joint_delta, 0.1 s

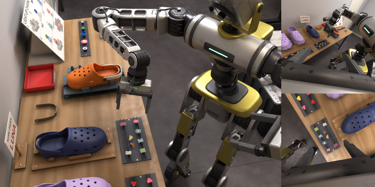R joints 87 57 -90 134 -105 85 39, 357 -179 984, 22 3 -97, 61 -78 11, 99. L joints 16 57 18 119 -50 92 -38, 318 227 1164, 3 -90 -43, -100 -5 5, 110. Torso joints 446. Base. Camera 892 376 1830, -51 -49 -71, -68 73 -1

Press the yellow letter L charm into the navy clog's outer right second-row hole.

R466496479489452476500460 L500500499500500500500500 B500500500
